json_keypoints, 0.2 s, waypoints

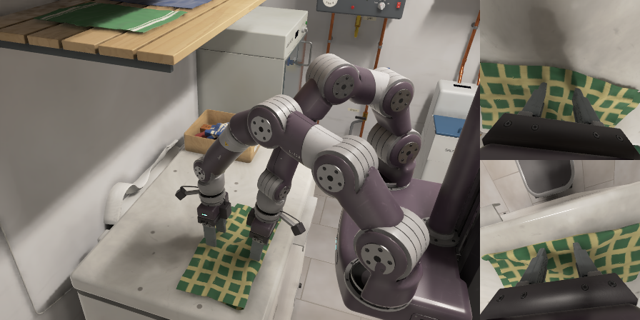R 343 21 35, 12 -2 -99, 7 100 -1, 51. L 472 12 33, -7 1 -100, -8 -100 0, 51. Base. Camera 162 770 812, 26 -80 -54, -95 -32 2
{"right": {"points": [329.3, 22.9, 153.8, 341.1, -14.4, 35.0, 345.9, 56.4, 34.4]}, "left": {"points": [480.7, 11.5, 152.3, 469.3, -22.9, 32.6, 474.8, 47.7, 32.7]}, "base": [0.0, 0.0, 0.000]}

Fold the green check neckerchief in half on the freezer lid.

{"right": {"points": [331.4, 23.1, 142.1, 342.4, -14.4, 23.3, 348.5, 56.3, 22.7]}, "left": {"points": [480.6, 10.7, 141.4, 468.8, -23.7, 21.7, 474.9, 46.9, 21.8]}, "base": [0.0, -0.2, 0.000]}
